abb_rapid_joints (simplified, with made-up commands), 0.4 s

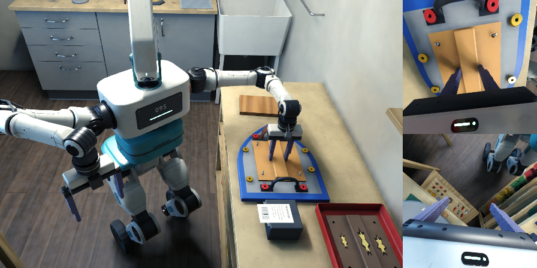R joints -9 123 27 109 -54 93 -150, 360 -360 1005, 0 0 -100, 0 100 0, 128. L joints 83 65 -74 98 -92 100 -5, 459 370 844, 0 0 -100, -62 -79 0, 53. Torso joints 239. Base. Camera 1010 -504 1829, -58 47 -66, 62 79 2
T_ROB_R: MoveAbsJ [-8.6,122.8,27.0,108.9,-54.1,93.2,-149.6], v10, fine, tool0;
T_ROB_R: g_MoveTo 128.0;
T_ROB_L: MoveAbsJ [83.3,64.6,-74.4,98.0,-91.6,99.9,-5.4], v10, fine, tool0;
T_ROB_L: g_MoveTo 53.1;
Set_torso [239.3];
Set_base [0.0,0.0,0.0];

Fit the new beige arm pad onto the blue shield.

T_ROB_L: MoveAbsJ [83.3,64.7,-74.4,98.3,-91.5,99.9,-5.2], v10, fine, tool0;
T_ROB_L: g_MoveTo 64.0;
